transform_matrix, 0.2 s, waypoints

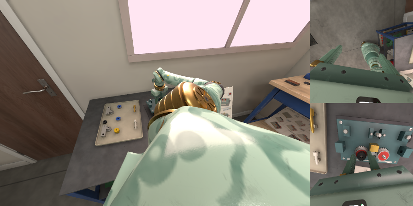R 187 -625 99, 0 -1 -100, -57 -82 0, 35. L 466 334 424, 1 0 -100, 0 -100 0, 110. Base. Head -74 42. Camera 67 -80 597, 20 -71 -67, -96 -27 0
right matrix: 0.822 -0.569 0.003 0.187 -0.569 -0.822 -0.008 -0.625 0.007 0.004 -1.000 0.099; gripper: 0.035
left matrix: 1.000 0.001 0.005 0.466 0.001 -1.000 0.001 0.334 0.005 -0.001 -1.000 0.424; gripper: 0.110
base: 0.000 0.000 0.000
head: -1.300 0.739

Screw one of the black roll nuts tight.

right matrix: 0.989 -0.151 0.006 0.187 -0.151 -0.989 -0.005 -0.624 0.007 0.004 -1.000 0.101
